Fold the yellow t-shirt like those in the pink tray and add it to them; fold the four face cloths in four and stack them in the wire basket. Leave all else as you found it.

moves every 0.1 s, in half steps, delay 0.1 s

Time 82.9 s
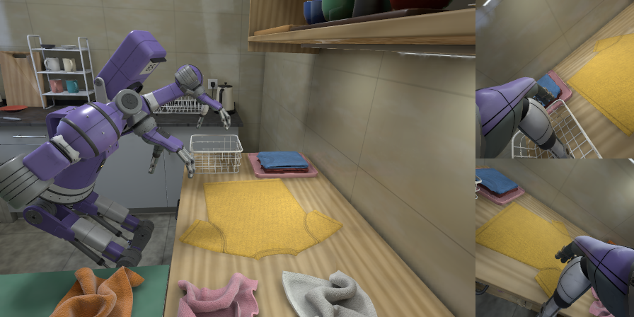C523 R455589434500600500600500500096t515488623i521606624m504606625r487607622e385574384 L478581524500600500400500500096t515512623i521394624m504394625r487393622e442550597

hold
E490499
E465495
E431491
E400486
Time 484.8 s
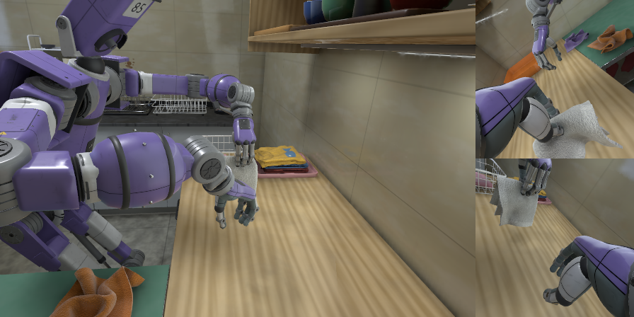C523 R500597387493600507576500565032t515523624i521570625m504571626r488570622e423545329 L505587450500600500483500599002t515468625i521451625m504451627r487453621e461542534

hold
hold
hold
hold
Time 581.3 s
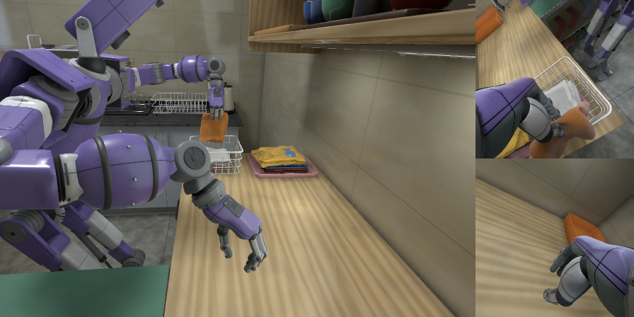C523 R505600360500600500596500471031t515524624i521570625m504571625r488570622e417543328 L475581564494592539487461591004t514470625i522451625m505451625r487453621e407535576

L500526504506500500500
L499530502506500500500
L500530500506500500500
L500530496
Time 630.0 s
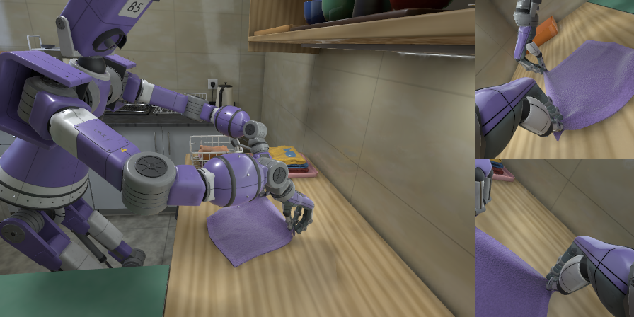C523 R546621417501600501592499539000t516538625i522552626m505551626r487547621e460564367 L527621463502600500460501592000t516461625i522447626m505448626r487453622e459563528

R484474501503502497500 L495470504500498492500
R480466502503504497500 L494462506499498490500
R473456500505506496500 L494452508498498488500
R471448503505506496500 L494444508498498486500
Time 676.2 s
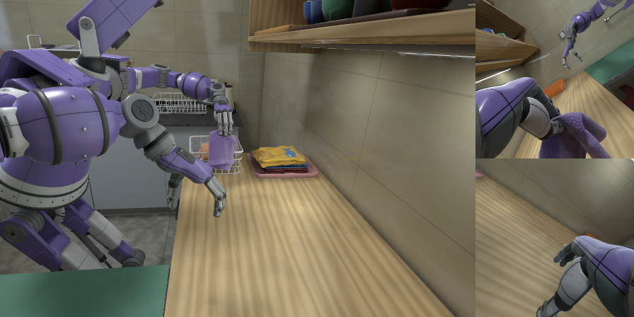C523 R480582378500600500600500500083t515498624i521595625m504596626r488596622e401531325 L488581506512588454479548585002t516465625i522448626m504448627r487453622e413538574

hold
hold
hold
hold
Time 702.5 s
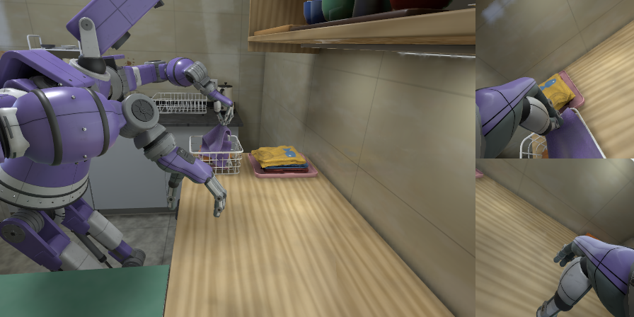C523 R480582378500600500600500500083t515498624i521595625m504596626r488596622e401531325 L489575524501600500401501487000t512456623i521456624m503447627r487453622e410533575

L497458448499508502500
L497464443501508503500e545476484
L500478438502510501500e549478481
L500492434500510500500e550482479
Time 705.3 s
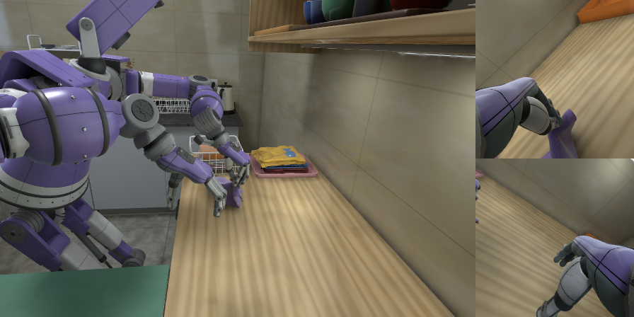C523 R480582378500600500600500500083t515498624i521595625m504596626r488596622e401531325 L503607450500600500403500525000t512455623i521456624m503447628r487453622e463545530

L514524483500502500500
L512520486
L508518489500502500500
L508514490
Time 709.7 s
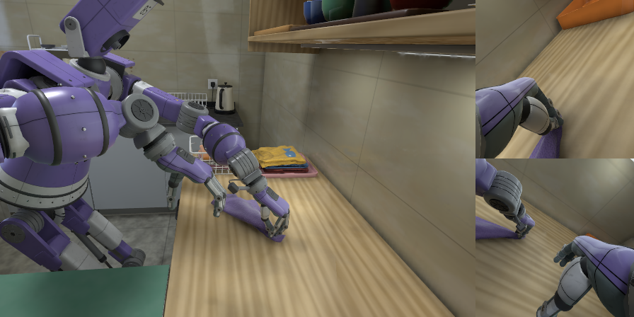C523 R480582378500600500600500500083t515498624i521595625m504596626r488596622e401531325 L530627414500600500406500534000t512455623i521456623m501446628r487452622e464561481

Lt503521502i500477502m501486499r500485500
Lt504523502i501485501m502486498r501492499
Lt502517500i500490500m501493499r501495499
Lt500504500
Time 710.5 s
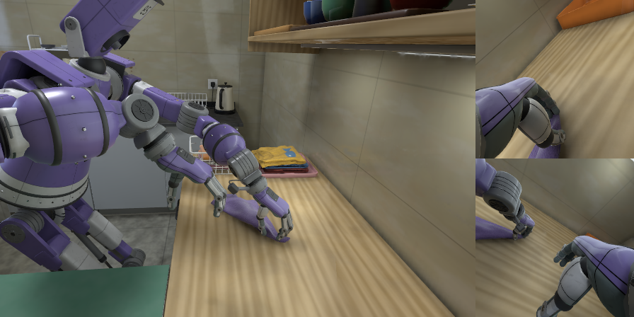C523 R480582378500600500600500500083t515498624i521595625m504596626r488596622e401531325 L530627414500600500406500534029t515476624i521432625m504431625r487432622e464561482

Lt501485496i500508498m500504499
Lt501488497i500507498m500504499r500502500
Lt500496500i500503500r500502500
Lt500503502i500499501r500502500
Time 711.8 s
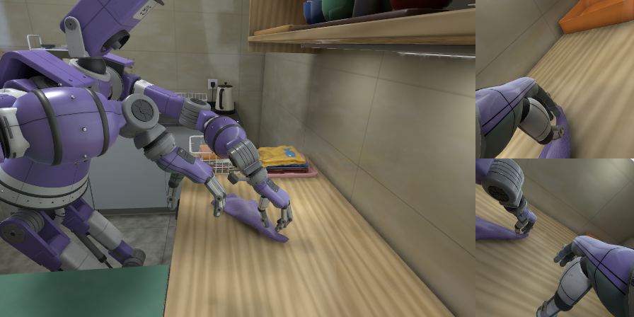C523 R480582378500600500600500500083t515498624i521595625m504596626r488596622e401531325 L530619415500600500406500535020t515470624i521436625m504435625r487437622e465558485

L492456540500520500500t500503500
L489466556500524500500i500499500e510480581
L489474566500524500500e504482586
L489480570500524502500e498486584
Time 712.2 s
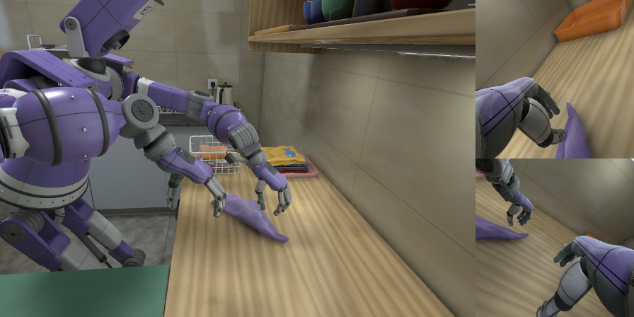C523 R480582378500600500600500500083t515498624i521595625m504596626r488596622e401531325 L528610424501600500413501549028t515475624i521432625m504431625r487431622e468554498

L487486569500522502500e492492578
L487488569500522502500e488492576
L489492570500526502500e487492569
L489494572500528500500
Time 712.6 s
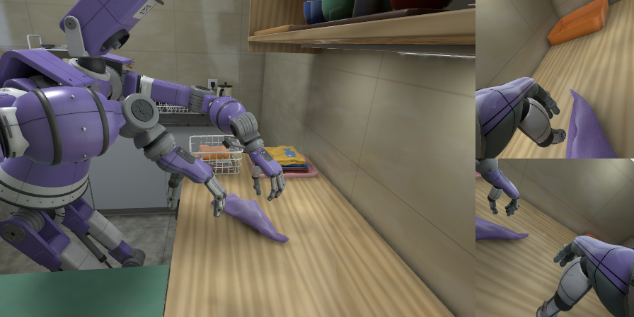C523 R480582378500600500600500500083t515498624i521595625m504596626r488596622e401531325 L525607439500600500422500563028t515475624i521432625m504431625r487431622e467552515

L489494570500530500500
L487496571500530502500
L487498567500528502500
L489498564500526500500
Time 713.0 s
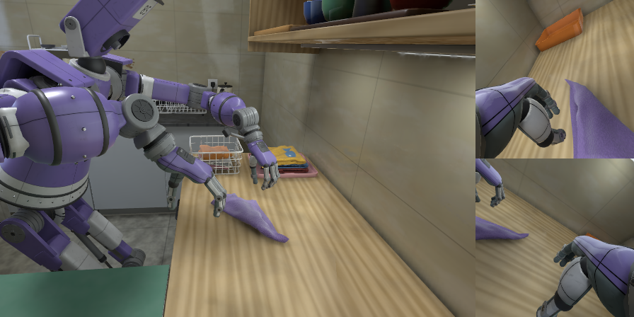C523 R480582378500600500600500500083t515498624i521595625m504596626r488596622e401531325 L523606454500600500438500578028t515475624i521432625m504431625r487431622e462551529

L491500556500524500500
L492500548500520500500
L492500536502516500500
L495500524502510502500
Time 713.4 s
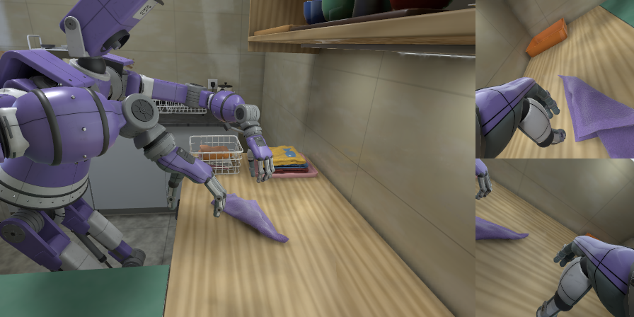C523 R480582378500600500600500500083t515498624i521595625m504596626r488596622e401531325 L521606465501600500451501587028t515475624i521432625m504431625r487431622e458552538

L497500512500504502500
hold
hold
hold
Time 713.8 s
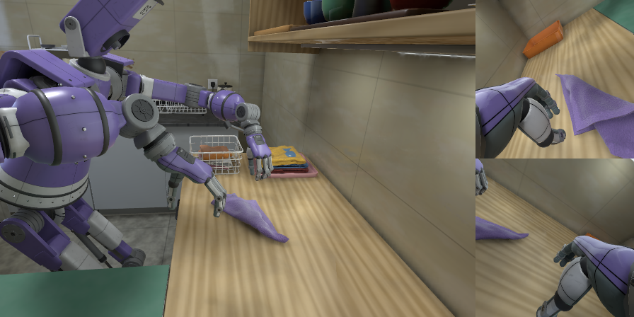C523 R480582378500600500600500500083t515498624i521595625m504596626r488596622e401531325 L520606467500600500454500589028t515475624i521432625m504431625r487431622e457552540

E492500
E473500
E455500
E452500
hold
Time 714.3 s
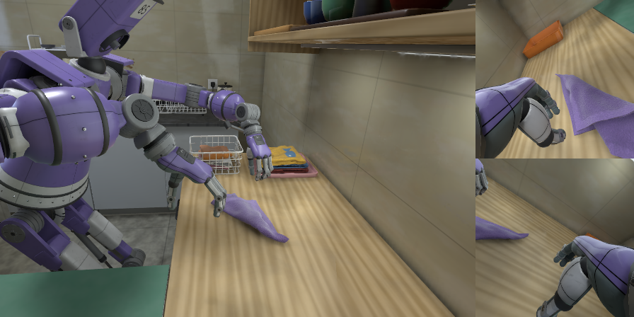C523 R480582378500600500600500500083t515498624i521595625m504596626r488596622e401531325 L520606467500600500454500589028t515475624i521432625m504431625r487431622e457552540

hold
hold
hold
hold
hold
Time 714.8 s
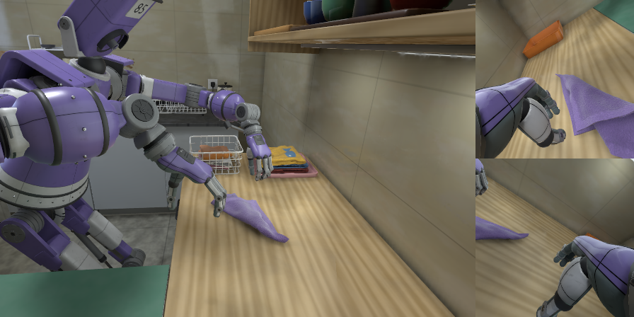C523 R480582378500600500600500500083t515498624i521595625m504596626r488596622e401531325 L520606467500600500454500589028t515475624i521432625m504431625r487431622e457552540

hold
R509504505500498500500t500504500i500495500m500496500r500495500 L500502498500502500500
R518508509500494500500t500510500i500490500m500490500r500490500 L500504498
R528512514500492500500t500511500i500488500m500488500r500488500 L499508496500502500500
R537514519500490500500t500511500i500488500m500488500r500488500 L499508494500502500500
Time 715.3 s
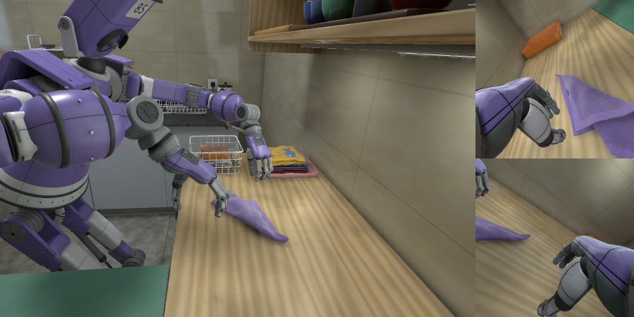C523 R483583379500600500600500503069t515504625i521588625m504589626r488589622e403533325 L520606467500600500455500589028t515475624i521432625m504431625r487431622e457553539

R546520525500486500500t500510500i500488500m500488500r500488500 L499510492500504500500e505498493
R551524529500482498500t500510500i500488500m500488500r500488500 L498512490500504500500
R555528532500482498500t500510500i500495500m500493500r500494500 L497514490500504500500
R560530535500480500500t500509500i500495500m500494500r500495500 L494516489500504500500
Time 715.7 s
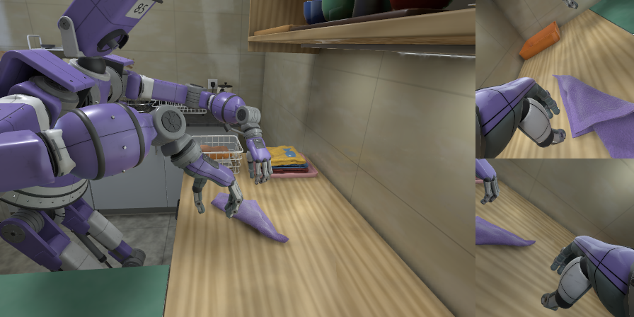C523 R493588385500600500599500514041t515517625i521573625m504574626r488573622e414540327 L520609465500600500457500590028t515475624i521432625m504431625r487431622e457553538

R562530535500480500500t500503499i500496499m500497499r500497500 L496514488500504500500
R562530535500480498500t501515496i500487497m500492498 L498514490500506500500
R562532535500480498500t500501500i501500500m500499500 L497514490500506500500
R560534535500480498500t501512497i500496499m500497499 L497516490500504500500
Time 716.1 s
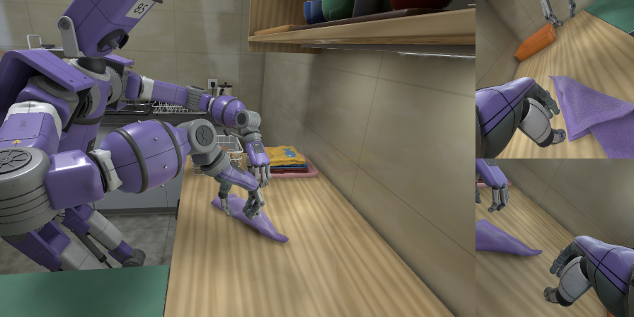C523 R506595392500600500596500528021t516529623i521564624m504567624r488570622e427549332 L519612463500600500461500592028t515475624i521432625m504431625r487431622e458555536

R560534537500480500500t499495502i500505502m500502501 L497516490500504500500
R560532535500480500500i500503501e552522539 L497516490500504500500
R560532537500478498500m500502501 L497516490500504500500
R560532535500478498500 L497516490500504500500
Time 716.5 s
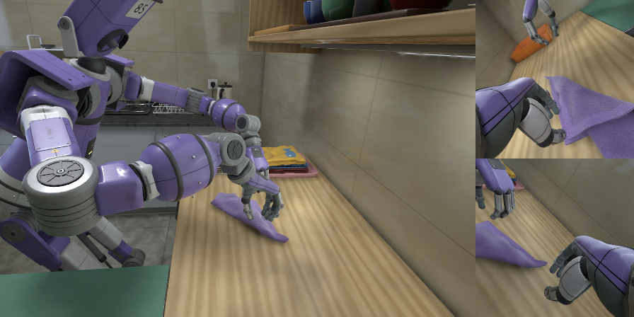C523 R519602400499600500590501543027t515526624i521568625m504568625r488570622e438556340 L518615461500600500464500593028t515475624i521432625m504431625r487431622e458557535

R558534538500480500500 L497516490500504500500
R556534536500480498500 L497516492
R550540533502478498500 L497516492500502500500
R540544526502478498500 L497514492500504500500
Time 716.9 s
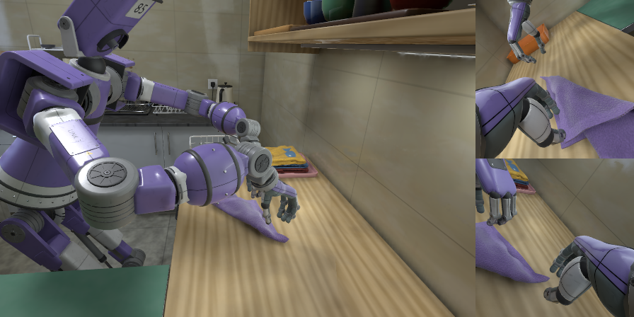C523 R531609408500600500582500557029t515525625i521569625m504569625r488570622e449561351 L517619459500600500466500594028t515475624i521432625m504431625r487431622e459559533

R529546518500484500500 L497510494
R518542511500492500500 L497508494
R511536506500494498500 L497508496
R505526503 L497508496500502500500
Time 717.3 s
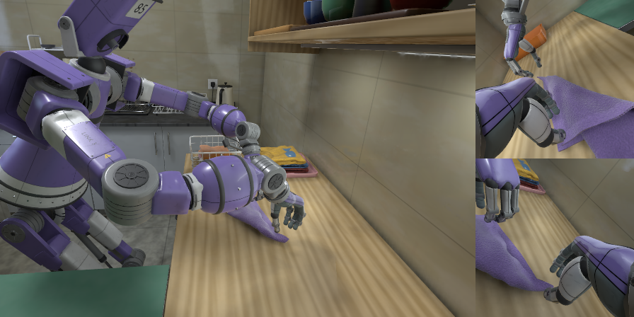C523 R537618411499600500576500565029t515525625i521569625m504569625r488570622e454565359 L517621458500600500467500595028t515475624i521432625m504431625r487431622e459560532

R502514502 L500504498
R500506500
hold
hold
R500508500 L500506500
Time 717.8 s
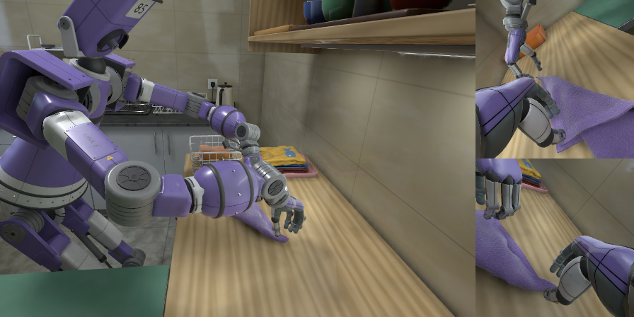C523 R537621412500600500575500566029t515525625i521569625m504569625r488570622e455566361 L517622458500600500468500595028t515475624i521432625m504431625r487431622e459561531

R500516500 L500514500
R500522500 L500520500
R500524500 L500522500
R500524500 L500520500
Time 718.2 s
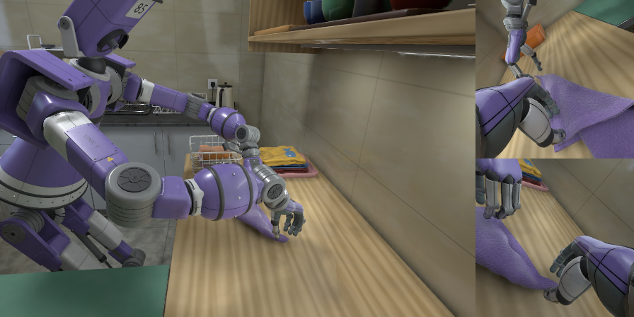C523 R537625412500600500575500566029t515525625i521569625m504569625r488570622e454568362 L517625457500600500468500595028t515475624i521432625m504431625r487431622e458563530

R500520500 L500518500
R500510500 L500510500
R500504500
hold
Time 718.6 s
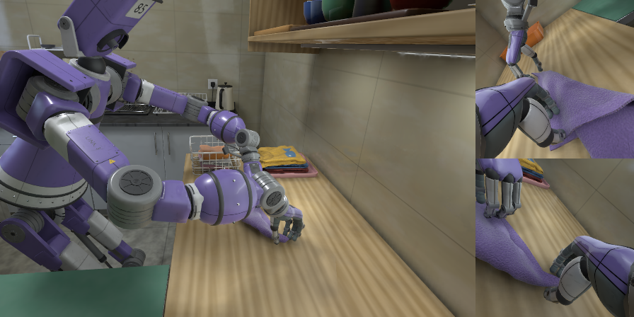C523 R537628412500600500575500566029t515525625i521569625m504569625r488570622e454569362 L517628458500600500468500595028t515475624i521432625m504431625r487431622e458564529

hold
Rt500505500i500497500m500496500r500497500 Lt500497500i500502500m500502500r500504500
Rt500507500i500495500m500495500r500495500 Lt500496500i500504500m500504500r500506500
Ri500495500m500495500r500495500 Lt500496500i500504500r500506500
Rt500505500i500495500m500495500r500495500 Lt500496500i500504500m500504500r500506500
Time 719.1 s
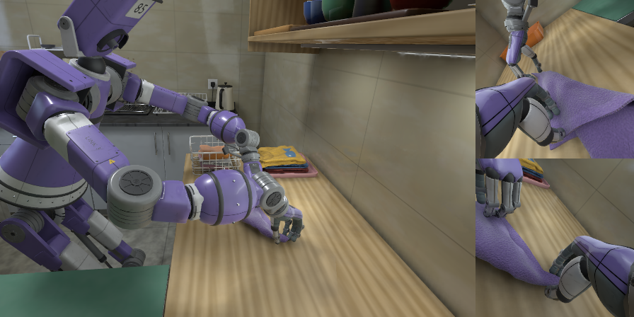C523 R537628412500600500575500566020t515530625i521565625m504565625r488566622e454569362 L517628458500600500468500595023t515472624i521434625m504434625r487436622e458564529

Rt500505500i500495500m500495500r500495500 Lt500496500i500504500m500504500r500506500
Rt500505500i500495500m500495500r500495500 Li500505500m500504500r500506500
Rt500505500i500495500m500494500r500495500 Lt500496500i500505500m500504500r500506500
Rt500505500i500495500m500494500r500495500 Lt500496500i500505500m500504500r500506500
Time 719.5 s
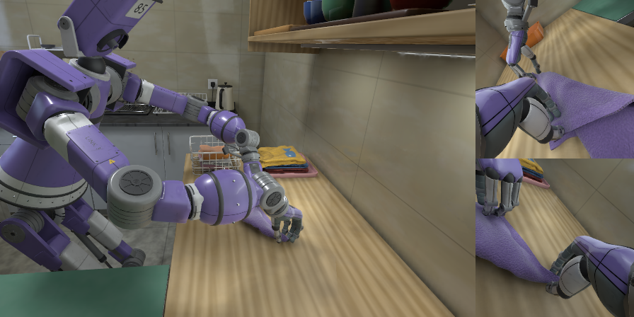C523 R537628412500600500575500566008t515536625i521559626m504559626r488560622e454569362 L517628458500600500468500595015t515468624i521439626m504438625r487443622e458564529

Rt500505500i500494500m500494500r500495500 Lt500496500i500506500m500505500r500506499
Rt500506500i500494500m500494500r500495500 Lt500495500i500506500m500505500r500506499
Rt500508499i500493499m500494499r500495500 Lt500495500i500507500m500505500r500505500
Ri500492498m500493499r500495500 Lt500494500i500507499m500505500
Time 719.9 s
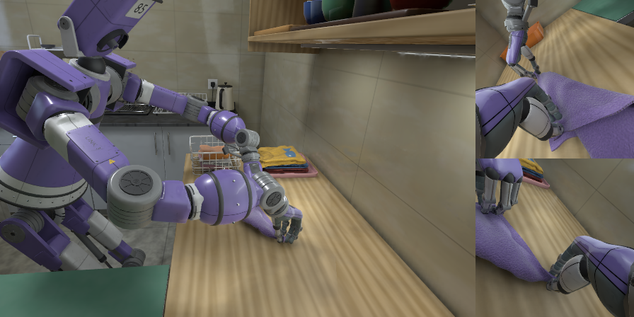C523 R537628412500600500575500566000t515538626i521555626m504552627r488554622e454569362 L517628457500600500468500595006t515465625i521445626m504443625r487451621e458564529

Rt501513495i499492497m500495497r500494500 Lt500493500i500508498m500506500
Rt503530488i498483493m501491495 Lt500492499m500506499
Rt505543477i497475488m502487492 Lt500496499i499504499m500507499
Rt505545474i495473486m502487492 Lt500485495i499509497m500505497
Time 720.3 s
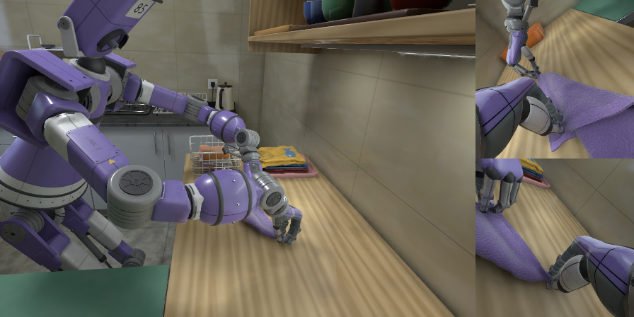C523 R537628412500600500575500566000t516541625i524553626m503550626r488547622e454569362 L517627457500600500468500595002t515464626i522448626m504447627r487453622e458564529

Lt503469487i498517493m501509495
Rm503488493 Lt505456476i497525487m501513492
Lt506454474i498527486m501514492
hold
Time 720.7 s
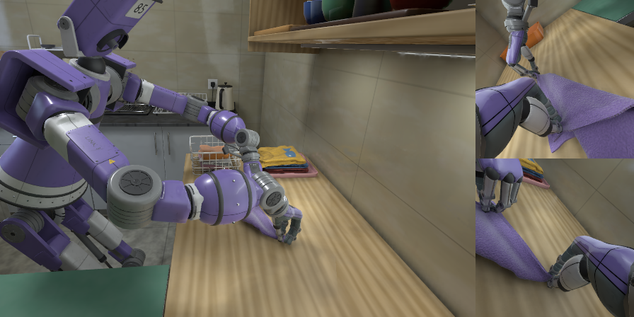C523 R537628412500600500575500566000t515542625i522553626m503548625r488547622e454569362 L517627458500600500468500595000t514462625i519448626m502450625r487453622e458564530

hold
hold
Lt504455474m496513493
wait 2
R500490500 L500492502
R498480500500504500500 L500482502500500498500
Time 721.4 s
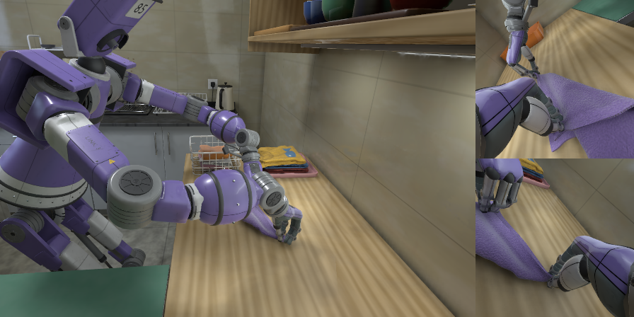C523 R537628412500600500575500566000t515542625i522553626m503548625r488547622e454569362 L517627458500600500468500595000t517462625i522448626m508449626r487453622e458564530

R496474501502506500500 L501474504e502480512
R494472501502506500500 L501470504500498498500
R494472503502506502500e500484486 L503470504500498498500
R494478503 L502476502
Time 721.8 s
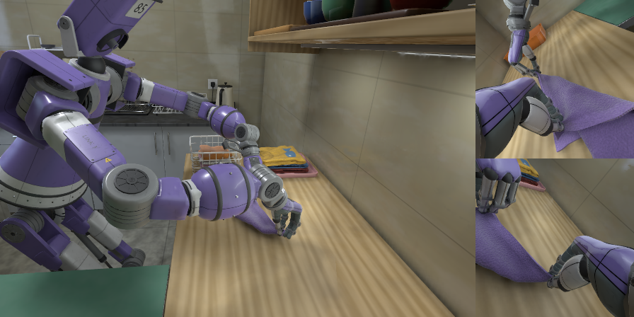C523 R536622412501600501578499563000t515543625i522553626m503548625r488547622e454568360 L517622458501600500467501595000t517462625i522448626m508449626r487453622e458560532

R498488500500502500500 L500486502500500498500
hold
R500500500 L500500500
hold
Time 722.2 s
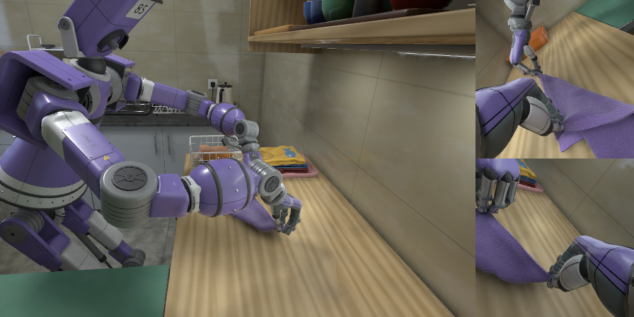C523 R536620412500600501579499562000t515543625i522553626m503548625r488547622e454566359 L517619459502600500467501594000t517462625i522448626m508449626r487453622e458559533

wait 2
R498492500502504500500 L500492502500500498500
R494480501502506500500 L501480506499498496500
R490470502504508497500 L503468510499496492500
R488462504504510497500 L504464512498496488500
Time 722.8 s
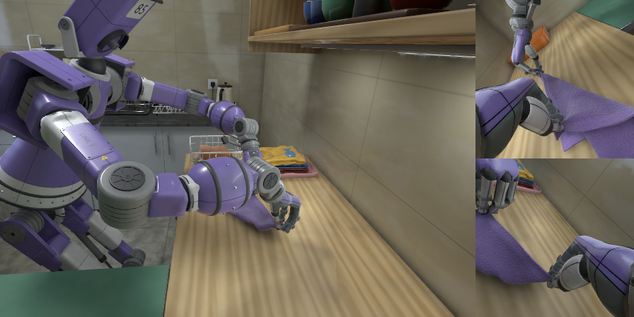C523 R535617412501600502581498559000t515543625i522553626m503548625r488547622e453565358 L517616459505600499466502594000t517462625i522448626m508449626r487453622e458558534

R484454504506512497500 L504454514498496486500
R484446504507514495500 L504446514498494484500
R483442505507516495500 L504440516497494482500e487470532
R483438505507516495500 L504438516495494483500e486470530
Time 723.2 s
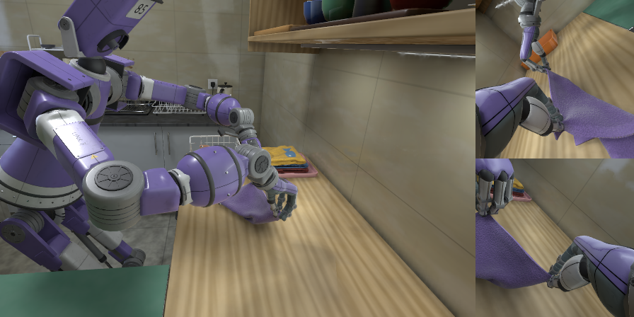C523 R532607414504600507586493551000t515543625i522553626m503548625r488547622e450563353 L519606462515599498463507593000t517462625i522448626m508448626r487453622e456554540

R483436507507516493500 L504436514496494484500
R483440507507516493500 L504440512498494484500
R483440507507516491500 L506440511498492484500
R483436507507516491500 L506436511498492484500
